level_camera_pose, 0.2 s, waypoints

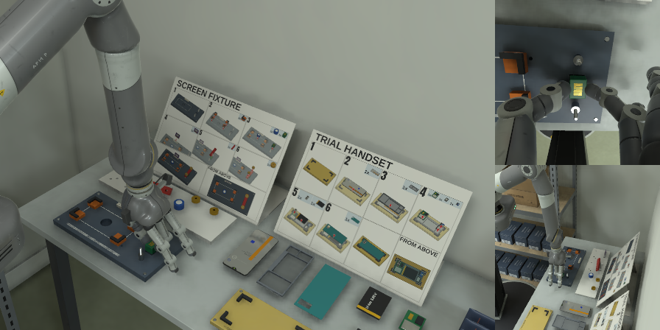R -169 916 939, 10 99 8, 83 -4 -56, 18, tips 0 -21 175, 30 101 174, 0 20 178, -30 96 176. Base. Camera 964, 5 58 82, 100 -8 0
R458729485510599508583496444018t500500500i500500500m500500500r500500500 B500500500

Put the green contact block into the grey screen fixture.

R458729485510599508583496444004t500511496m500483494
